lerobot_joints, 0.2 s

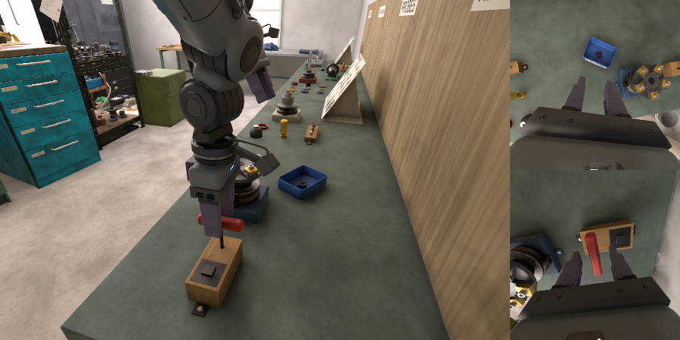R joints 74 15 -125 92 -51 -16 -16, 367 -89 116, -1 0 -100, 2 -100 0, 50. L joints 70 79 -122 130 -12 -38 -91, 350 295 237, 48 -15 -87, -31 -95 0, 36. Torso joints 648. Base. Camera 526 -423 424, -24 84 -50, 96 28 1
{"right_j1.pos": 73.8, "right_j2.pos": 15.5, "right_j3.pos": -125.4, "right_j4.pos": 91.6, "right_j5.pos": -50.6, "right_j6.pos": -16.2, "right_j7.pos": -15.8, "right_grip.pos": 54, "left_j1.pos": 70.4, "left_j2.pos": 79.3, "left_j3.pos": -122.0, "left_j4.pos": 129.7, "left_j5.pos": -11.5, "left_j6.pos": -38.4, "left_j7.pos": -91.4, "left_grip.pos": 38, "t1.pos": 648.2, "forward.pos": 0.0, "left.pos": 0.0, "turn_left.pos": 0.0}

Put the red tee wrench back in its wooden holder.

{"right_j1.pos": 77.8, "right_j2.pos": 18.5, "right_j3.pos": -124.1, "right_j4.pos": 99.7, "right_j5.pos": -52.8, "right_j6.pos": -18.6, "right_j7.pos": -12.2, "right_grip.pos": 86, "left_j1.pos": 70.3, "left_j2.pos": 79.1, "left_j3.pos": -122.0, "left_j4.pos": 129.6, "left_j5.pos": -11.3, "left_j6.pos": -38.5, "left_j7.pos": -91.5, "left_grip.pos": 38, "t1.pos": 649.1, "forward.pos": 0.0, "left.pos": 0.1, "turn_left.pos": 0.0}
